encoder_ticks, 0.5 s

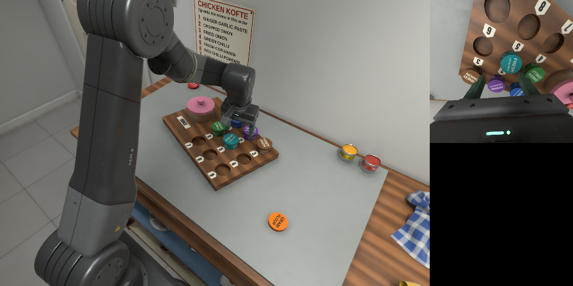R joints -10 41 81 1 47 -3, 628 35 119, 19 4 -98, -22 98 0, 73. Torso joints 493. Base. Camera 79 -293 701, 55 44 -71, 63 -78 0
1936,2510,2973,2058,2580,2008,73,493,0,0,2048

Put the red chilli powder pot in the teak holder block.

2056,2556,2867,2037,2585,2085,68,493,0,0,2048
